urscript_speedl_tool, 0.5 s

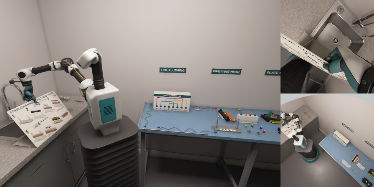R -815 440 1007, 63 77 -12, -76 64 11, 0, tips 16 37 125, 23 51 126, 4 52 123, -13 51 122, -27 51 108. Base. Camera 746, 0 34 94, 100 0 0

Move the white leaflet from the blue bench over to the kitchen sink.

speedl(in_tool([0.000, 0.001, -0.001, 0.00, 0.00, 0.00]), a=5)
rq_move(128)
set_thumb([-0.001, -0.043, 0.000])
set_index([-0.002, 0.054, -0.001])
set_middle([0.000, 0.044, 0.005])
set_ring([0.000, 0.045, 0.000])
set_little([-0.002, 0.045, 0.002])
set_base([0.000, 0.000, 0.000])
